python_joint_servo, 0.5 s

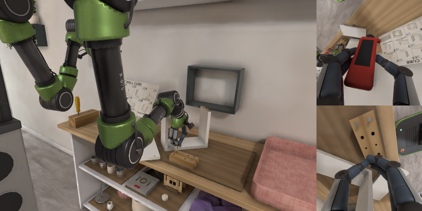R joints -9 0 103 -16 -66 -155, 530 -176 869, 1 0 -100, -97 24 -1, 0, tips 0 -8 144, 12 2 144, -12 8 147. L joints 15 17 140 0 -113 -138, 503 271 1175, 29 -37 -88, 70 71 -7, 35, tips 0 19 141, 12 -33 148, -12 -32 148. Torso joints 685. Base. Camera -209 -552 1314, 79 53 -30, 56 -83 1
right.servo_j([-0.163, 0.005, 1.793, -0.285, -1.147, -2.704])
right.gripper.move(0.000)
right.move_thumb(0.000, -0.008, 0.144)
right.move_index(0.012, 0.002, 0.144)
right.move_middle(-0.012, 0.008, 0.147)
left.servo_j([0.262, 0.298, 2.435, 0.008, -1.967, -2.417])
left.gripper.move(0.035)
left.move_thumb(0.000, 0.019, 0.141)
left.move_index(0.012, -0.033, 0.148)
left.move_middle(-0.012, -0.032, 0.148)
torso.move(0.685)
base.move(0.000, 0.000, 0.000)

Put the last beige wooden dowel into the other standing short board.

right.servo_j([-0.164, 0.006, 1.803, -0.284, -1.160, -2.707])
right.move_thumb(0.000, -0.001, 0.142)
right.move_index(0.012, 0.003, 0.144)
right.move_middle(-0.012, -0.003, 0.142)
left.servo_j([0.262, 0.301, 2.436, 0.008, -1.970, -2.417])
left.gripper.move(0.020)
left.move_thumb(0.000, -0.013, 0.121)
left.move_index(0.012, 0.002, 0.136)
left.move_middle(-0.012, 0.001, 0.137)
